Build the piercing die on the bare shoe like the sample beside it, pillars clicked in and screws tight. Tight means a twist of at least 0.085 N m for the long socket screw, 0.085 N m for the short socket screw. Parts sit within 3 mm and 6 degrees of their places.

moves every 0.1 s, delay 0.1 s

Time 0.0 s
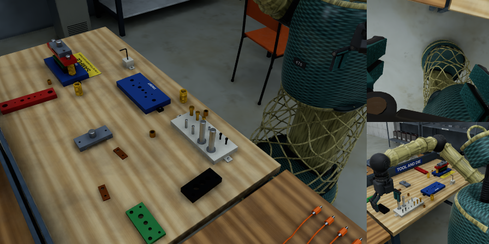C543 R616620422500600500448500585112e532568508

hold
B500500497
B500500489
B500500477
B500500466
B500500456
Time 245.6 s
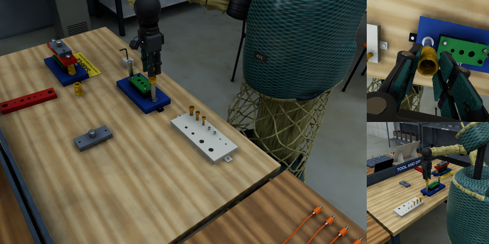C543 R473661499500600500449500586028e441613614

hold
hold
hold
R500509500
R500519500
R501523500
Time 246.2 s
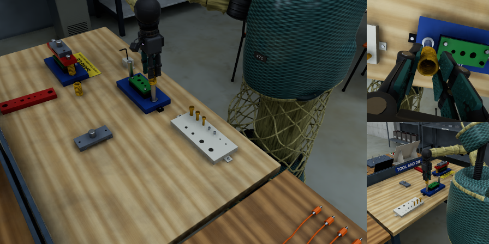C543 R473664499500600501449500586028e441614614

R501521500e498512501
R501521500
R500522500
R500522500
R501520500
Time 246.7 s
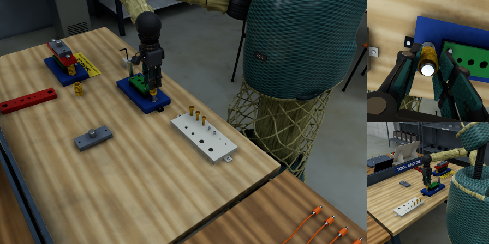C543 R472677499500600501449500586028e440619614

R501514500
R500507499
R500503499
R501503500
hold
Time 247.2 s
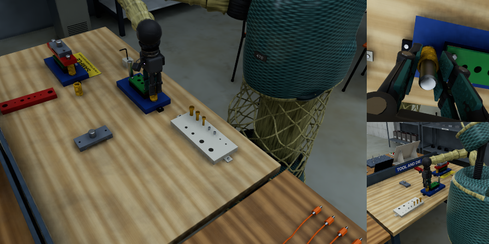C543 R473682499500600500449500586028e440621614

hold
R500501500500500500515
hold
R500500500
hold
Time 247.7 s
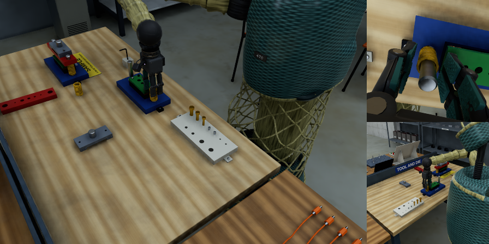C543 R473683499500600500449500586043e440621615

R501497499
R501485499e500498500
R499471500e501493502
R496461501e502487503
R489459502e503485505
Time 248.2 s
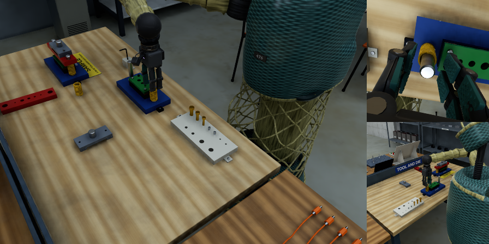C543 R472674499500600500449500586043e440620615

R472474504e504491510
R454494507e504502517
R446506510500501500500e504508518
R446511511e504508516
R447512510e503509513
